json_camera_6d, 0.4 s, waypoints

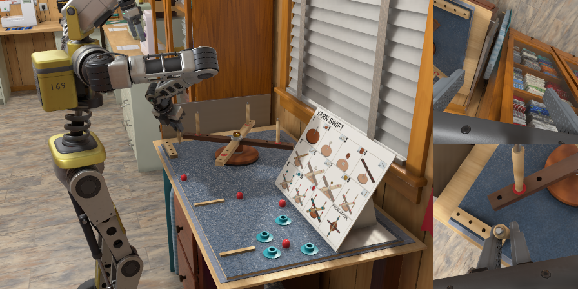R -147 -63 1818, 32 56 77, 85 19 -49, 13. L -326 -452 1981, 26 84 47, -43 -34 84, 110. Base. Camera 778, -2 -92 -39
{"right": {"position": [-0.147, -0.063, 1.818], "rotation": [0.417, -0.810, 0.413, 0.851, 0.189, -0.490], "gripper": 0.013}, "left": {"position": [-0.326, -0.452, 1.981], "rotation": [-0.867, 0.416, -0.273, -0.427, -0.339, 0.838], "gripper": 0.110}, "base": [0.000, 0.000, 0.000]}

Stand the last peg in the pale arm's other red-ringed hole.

{"right": {"position": [-0.044, -0.050, 1.708], "rotation": [0.473, -0.796, 0.378, 0.802, 0.211, -0.559], "gripper": 0.000}, "left": {"position": [-0.326, -0.452, 1.981], "rotation": [-0.867, 0.417, -0.273, -0.427, -0.339, 0.838], "gripper": 0.110}, "base": [0.000, 0.000, 0.000]}
